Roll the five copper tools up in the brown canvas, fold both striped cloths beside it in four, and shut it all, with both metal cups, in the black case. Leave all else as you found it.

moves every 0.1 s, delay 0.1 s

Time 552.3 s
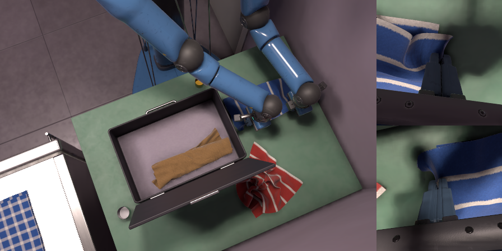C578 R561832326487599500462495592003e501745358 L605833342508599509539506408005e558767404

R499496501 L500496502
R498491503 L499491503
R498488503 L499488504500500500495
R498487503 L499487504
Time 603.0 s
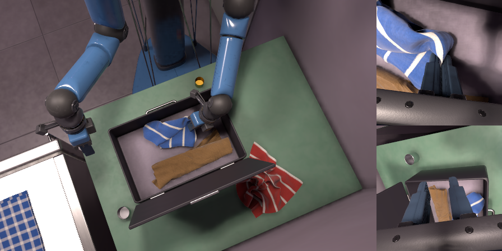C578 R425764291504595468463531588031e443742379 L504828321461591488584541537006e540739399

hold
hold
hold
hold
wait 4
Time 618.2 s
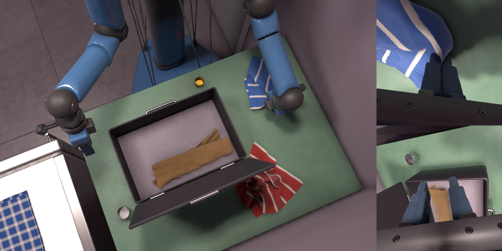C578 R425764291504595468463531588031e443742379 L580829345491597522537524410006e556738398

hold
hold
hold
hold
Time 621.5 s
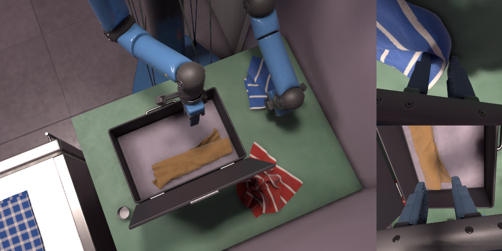C578 R508771317501598478463521590038e452742379 L580828344491598520538522410028e556738399

R542503513502500500500
R541503513502500500503 L500499500500500499503
R541503513502499500500
R540504513502499499504 L500498500499500500500
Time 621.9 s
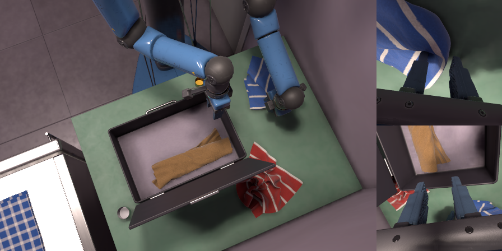C578 R526773323501598481463518591038e463740374 L580828344492598520538521410034e556738399

R535507514503500499500 L501493500498500500500
R529511515504500499500 L502487501497500500504
R527513515504500499500 L502484502497500500500
R527513514504500499503 L502484502497500500500
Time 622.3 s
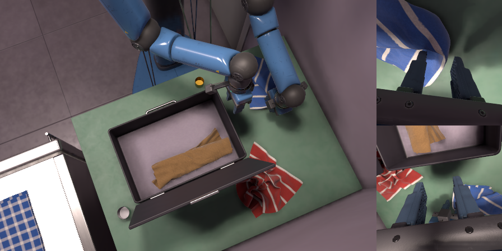C578 R542777329501599485463514592042e472737372 L581824344492598516538518409038e554740404

R527514514504499499500 L502484501496500500500
R527514514504499499500 L503484501496500500504
R527513515504500499500 L503484502497500500500
R525513514503500500500 L503485503497499500500
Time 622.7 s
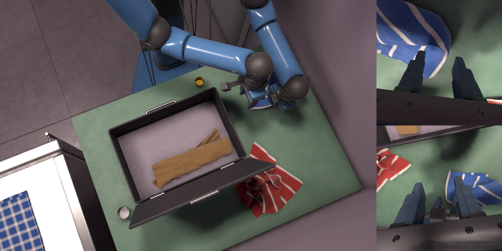C578 R554783336502600491462509592045e480734371 L582816344493599511538513408042e552741409

R518514510503500500500 L505485506496499500500
R510515506503500500503 L507485511496500501504
R505516504 L507486513496500501500
R505516504502500500504 L508487512496500501500
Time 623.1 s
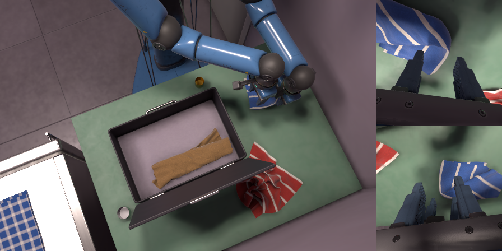C578 R561790340501600496462505592045e485732370 L585810348492600505538508408046e550742415

R506516504502500501500 L508486512496500501500
R506516504502500501505 L508486513496500501504
R505516504502500500500 L509486513496500501500
R505515503502500500500 L508488512497500502500
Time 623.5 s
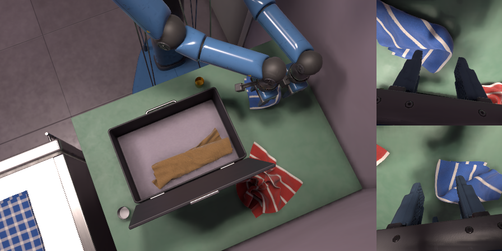C578 R563797342500600499462501593050e489729369 L588803353490599498538502408050e548742420

R503509502 L505492507498500501500
R501502501
L499500500
hold
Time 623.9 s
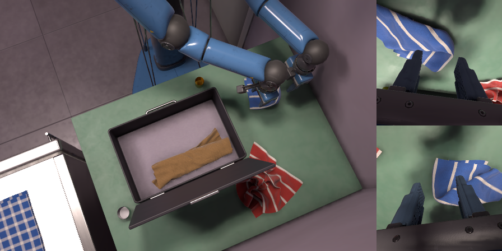C578 R565801342500600500462500593050e490729369 L590801356489599495538500408050e547742421

hold
hold
R500502500 L500502500
R500508500e501508500 L500508500e500508500
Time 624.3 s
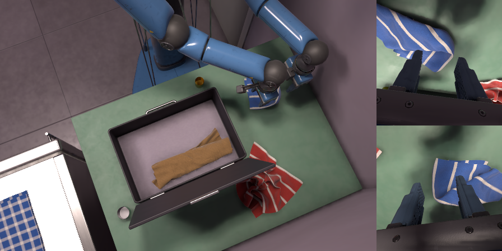C578 R564801342500600500462500593050e490729368 L590801356489599496538500408050e547742421

R500516500e501517500 L500516500e500517500
R500523500e501521500 L500523500e500521500
R500525500e501520500 L500525500e500520500
R500522500e501519500 L500522500e500520500
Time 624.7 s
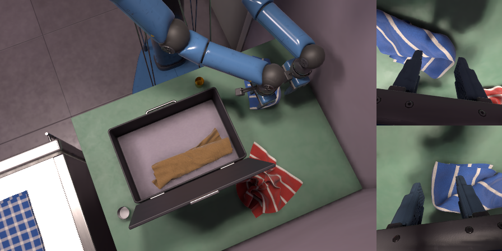C578 R564811342500600500462500593050e490736368 L590811356489599496538500408050e547751421

R500519500e500519500 L500519500e500520500
R500515500e499520500 L500515500e500520500
Re499515500 Le500514500
hold
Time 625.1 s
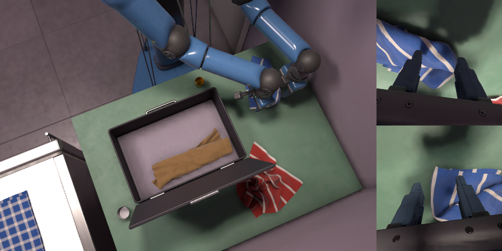C578 R564817342500600500462500593050e490745368 L590817356489599495538500408050e547758421

hold
hold
hold
R502506501502505498500 L500501502501494501503
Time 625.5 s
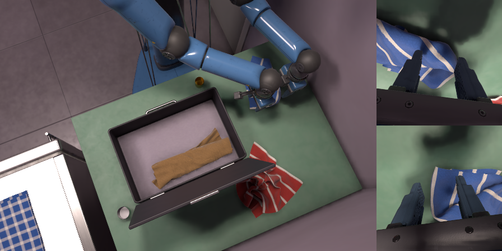C578 R564817342500600500462500593050e490745368 L590817356489599496538500408050e547758421

R505512502504510497496 L500501503501489503506
R505514502505512496500 L499501503501487503500
R506514502505512495494 L499500503501487503509
R505514502505512496500 L500500503500487503500
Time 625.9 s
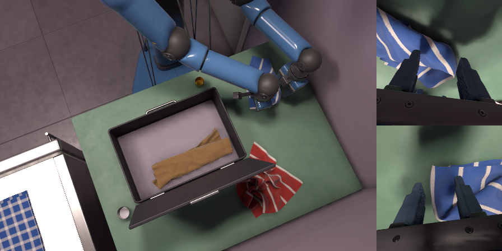C578 R567823343506600507478495597044e491744367 L590817357486599495555504416059e547758422

R505513502505512496500 L500501503500487503500
R503515501503507497500 L500501503501487503500
R501517501 L500500503501487503505
R500514500 L500500503501487503500
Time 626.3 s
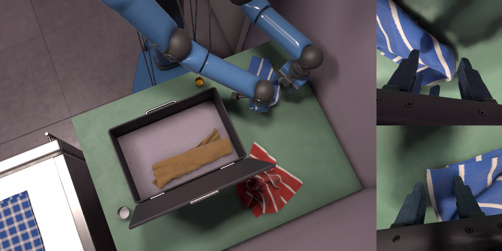C578 R568830344511599510489491599044e493742365 L590818358482598492570507429064e547758422

R499510500500500500495 L500501503501488503503
R500505501 L500501503501488503500
R500501503500500500490 L499500503501487503503
R500501504 L499500502500487503500
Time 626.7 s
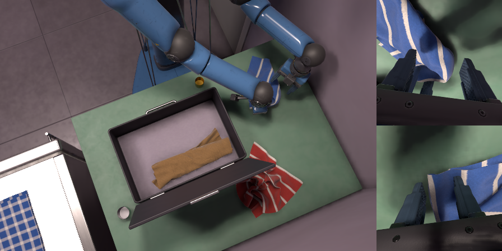C578 R568832344511599510489491599044e494741365 L590818360479597490582512444070e546758423

R500500504500500500485 L500500502500488503500
R500500503 L501501502501493502500
R499500503500500500495
R499499503
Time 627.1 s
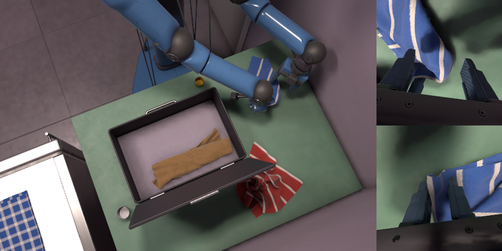C578 R568832345511599510489491599024e493742366 L590818360478597488588515454070e546758423

R499499503500500500495 L499499500
R499500503
R499500503500500500495
R500500503
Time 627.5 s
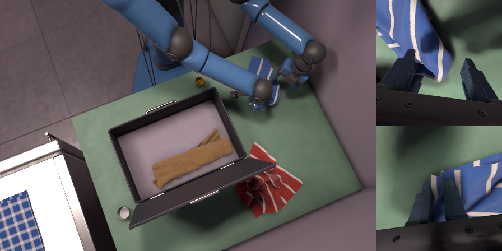C578 R568832347511599510489491599014e492743367 L590818360478597488588515454070e546758423

R500500503500500500493
R500499503500500500493
R499500504500499500495
hold
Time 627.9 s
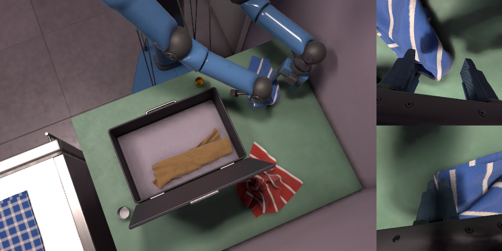C578 R568832348511599510489491599004e492743367 L590818360478597488588515454070e546758423

R500499501500500500500
hold
hold
hold
L497497511501498497490
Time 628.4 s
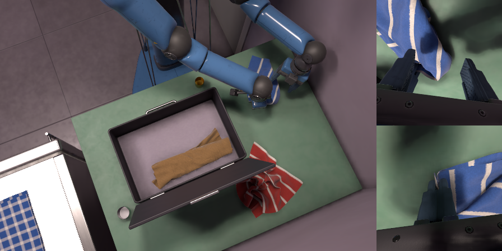C578 R568832348511599510489491599004e492743368 L590818360478597488588515454070e546758423

L493493522502496495480
L491492526502496494500
L490493526502496494477
L486500524502497494500
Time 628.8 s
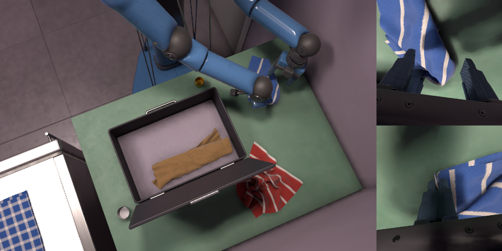C578 R568832348511599510489491599004e492743368 L587815369486598490591509459062e536758432

L482506521503498495490
L481508520503498495500
L480509520503498495500
L479509520503498496500
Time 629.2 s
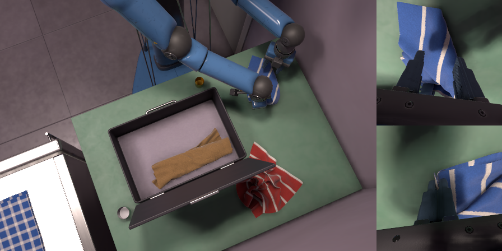C578 R568832348511599510489491599004e492743368 L579818379494600494593503463045e528755444

L480508520503498496495
L480508520503498495500
L481508518503498496500
L489504511
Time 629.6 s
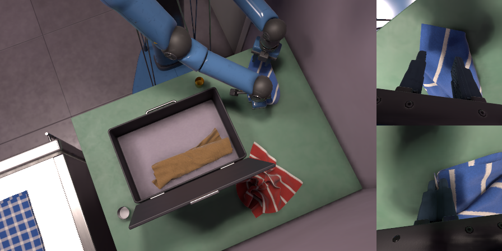C578 R568832348511599510489491599004e492743368 L570822388502600498594498466040e524750455

L497501504500499499500
hold
hold
hold
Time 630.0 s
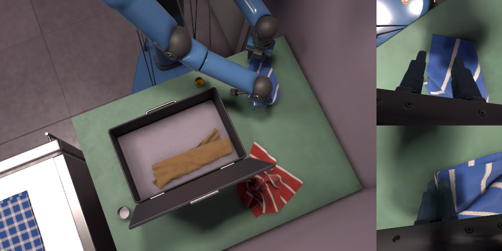C578 R568832348511599510489491599004e492743368 L568822390503600499594497467040e524750457

hold
L499507501500501500500
R500500500 L499514502
L500516502500501501500
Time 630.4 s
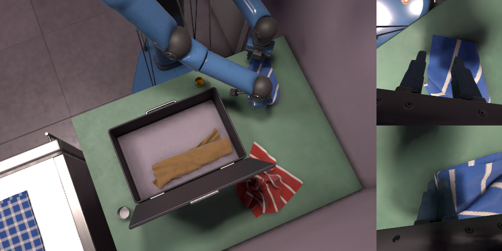C578 R568832348511599510489491599004e492743368 L568825390503600499594497466040e524750457

L500516502500501501500
L500514502
L500512501
L500509501
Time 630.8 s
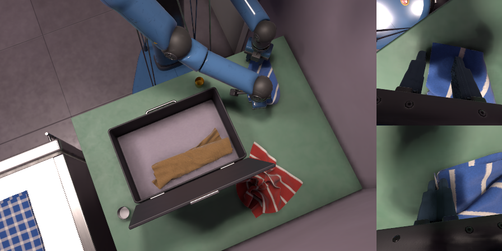C578 R568832348511599510489491599004e492743368 L568832391502600499594498465040e524750455

L500506500500500500496
L501503500
L502502500500500500491
L502502499
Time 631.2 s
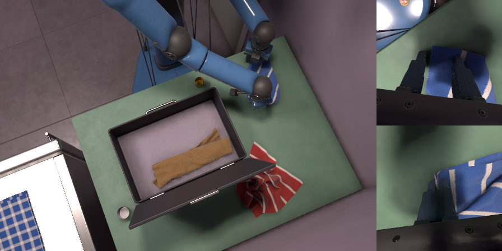C578 R568832348511599510489491599004e492743367 L568833391502600499594497465039e524751455

L503502499500500500488
L502502499
L502502500501500501495
L502502499
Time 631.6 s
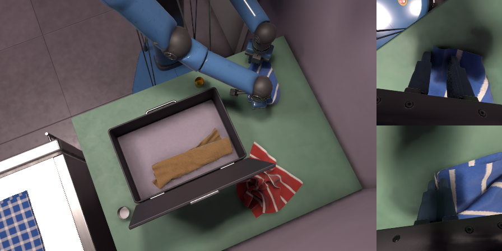C578 R568832348511599510489491599004e492743367 L570833390503600499594497465021e524751453

L502502499500500500496
L503502499
L502502500500500501496
L502502500
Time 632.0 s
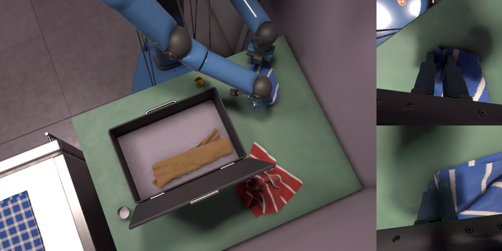C578 R568832348511599510489491599004e492743367 L571833390502600499594497465013e524751452

L502502500500500500494
L503502499500500500494
L503502499
hold
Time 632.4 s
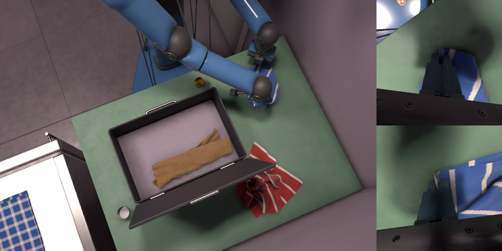C578 R568832348511599510489491599004e492743367 L572833390502600499594498466004e524752451

hold
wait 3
R499496499 L502497499500501500500
R498491499499500500500 L503492499500502499500
R498490499498500501500 L503489498500502499495
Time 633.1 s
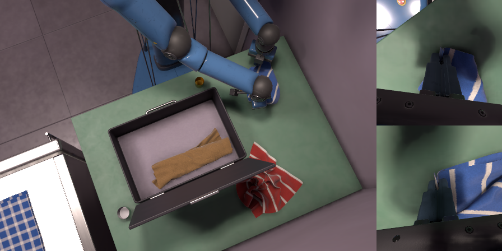C578 R567831348511599510489491599004e490745368 L572832389502600499593498465003e524752451

R498490499498500501500 L502488499501501500500
R498489499 L502488498501501500500
R497489498498500501500 L503488498501502499500
R496487495497499501500 L507485497501504498500
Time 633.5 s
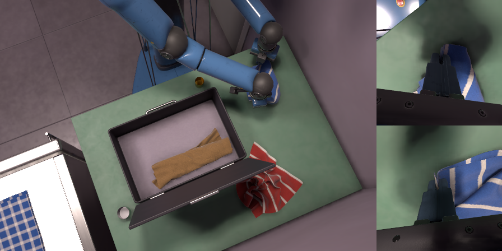C578 R567826348510599507489494599004e488746369 L573827389503600500593497462002e525752451

R495484493497499502500 L511483495502507498500
R494483491497499502500 L512482495502507497500
R493483491497498502500 L512482495502507497500
R493483492497498502500 L512481495502508497500
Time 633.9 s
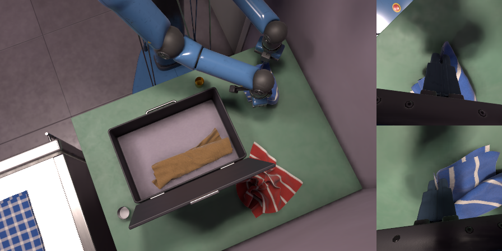C578 R564819344508600503487498599004e485748370 L578819387507600502589495454002e527753449

R494483491496498502500 L513481495502508497500
R494482491497498502500 L513481493502507497500
R495481491497498502500 L514481490501508497500
R495481490497498502500 L515481489501508497500
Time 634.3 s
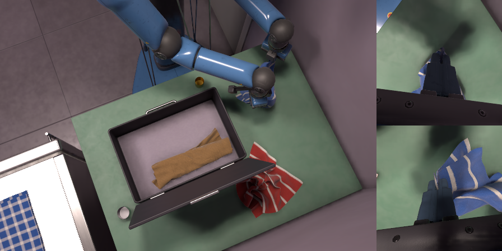C578 R561811340505600498484503599004e484748370 L584811384512599504582492443002e529755445

R495481490497498502500 L515481490501508497500
R495480490496498502500 L515481490502508497500
R495480491496498502500 L515480490501508497500
R495481491497498502500 L515480490501508497500
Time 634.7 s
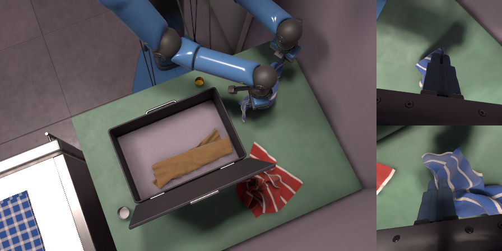C578 R559802336502600493481507598004e484748369 L591802379517598504574490433002e533756439

R495481490497498502500 L515480489501508497500
R497480490497498502500 L513480487500507497500
R499480491497497501500 L510481486500506497500
R499481491496497501500 L509481486500506497500
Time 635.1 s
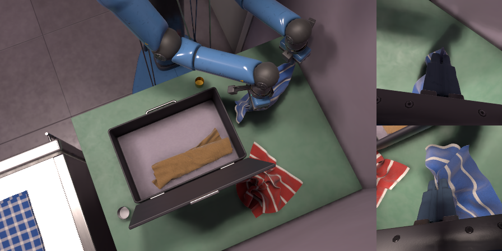C578 R557793332500599489477511597004e484748368 L597793374522598502565487425002e538758433

R499481490496498501500 L509480486499505497500
R499480490497498501500 L509480486499505497500
R499480491497497501500 L510481486499506497500
R499480491497497501500 L510481486499506497500
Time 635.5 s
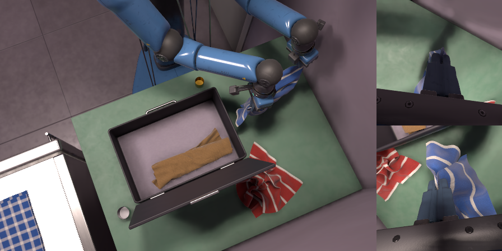C578 R557785327499599484474516595004e486746367 L601785367526597499558484420002e543758427

R499482491497498501500 L509482487499505498500
R500489494 L505489492
R500497498499499500500 L501496498500501499500
L500499500
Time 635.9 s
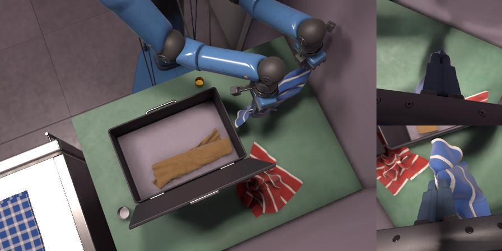C578 R557778324499598480471518594004e488746366 L604779363528596497553482417002e546758423

hold
hold
hold
hold
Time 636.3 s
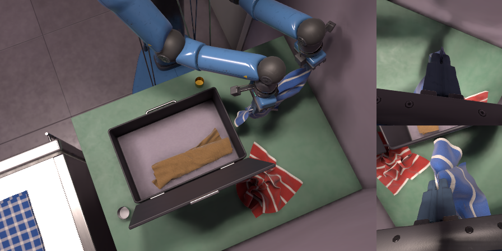C578 R557779324499598480470519594004e487746366 L604778363529596497553481417002e546758423

hold
hold
hold
hold
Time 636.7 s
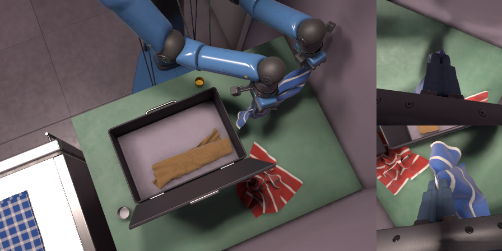C578 R557779324499598480470519594004e487746366 L604778363529596497553481417002e546758423

hold
hold
hold
hold
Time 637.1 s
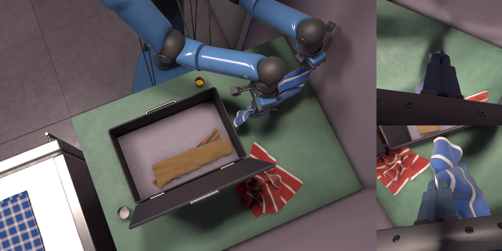C578 R557779324499598480470519594004e487746366 L604778363529596497553481417002e546758423

hold
hold
hold
hold
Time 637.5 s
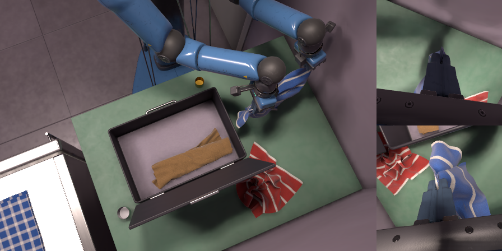C578 R557779324499598480470519594004e487746366 L604778363529596497553481417002e546758423

hold
hold
hold
R499500502 L499501502
